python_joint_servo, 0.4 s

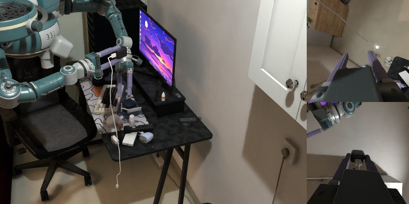R joints 53 40 -71 111 158 -1 173, 392 65 1454, 41 91 6, -4 -5 100, 42. L joints 81 57 -113 98 107 -27 -91, 379 147 1221, 26 -55 -79, -84 27 -47, 56. Torso joints 930. Camera 1054 -1221 2156, -31 78 -54, 92 38 3
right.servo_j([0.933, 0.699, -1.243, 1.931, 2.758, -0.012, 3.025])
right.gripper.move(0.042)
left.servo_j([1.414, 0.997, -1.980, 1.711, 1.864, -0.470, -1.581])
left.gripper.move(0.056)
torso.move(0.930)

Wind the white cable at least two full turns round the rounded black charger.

right.servo_j([0.959, 0.717, -1.291, 1.992, 2.762, -0.014, 3.023])
right.gripper.move(0.032)
left.servo_j([1.134, 0.846, -1.599, 1.293, 2.447, -0.898, -2.051])
torso.move(0.929)
